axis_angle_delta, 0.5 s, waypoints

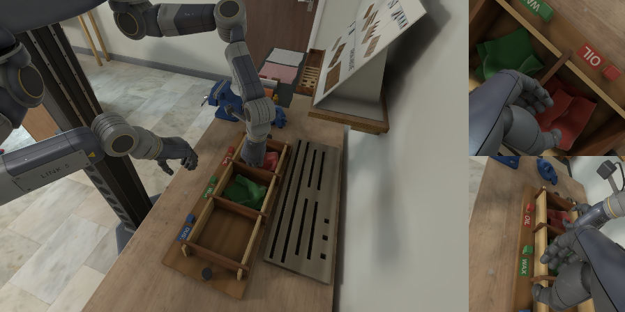R 356 -98 213, 0 0 -100, 40 92 0, 30, tips 15 24 124, 21 69 125, 4 70 125, -13 70 122, -28 72 109. L 528 130 125, 11 70 -70, 19 68 71, 33, tips 15 -23 124, 21 -71 125, 4 -71 125, -12 -72 122, -27 -73 109. Base. Camera 653 -437 720, -23 64 -74, 94 35 1

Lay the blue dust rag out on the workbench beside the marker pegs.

right position: 0.0 0.0 0.0; rotation: -0.37 0.26 0.89 0.1; gripper: 3.1; thumb: 0.0 0.0 0.0; index: 0.0 0.0 0.0; middle: 0.0 0.0 0.0; ring: 0.0 0.1 0.0; little: 0.0 0.0 0.0
left position: -0.6 -2.4 3.9; rotation: -0.98 -0.11 -0.16 8.5; gripper: 3.7; thumb: 0.1 0.4 0.0; index: 0.0 -0.3 0.0; middle: 0.0 -0.3 0.0; ring: 0.0 -0.3 0.0; little: 0.0 -0.3 0.0
base: 0.0 0.0 0.0
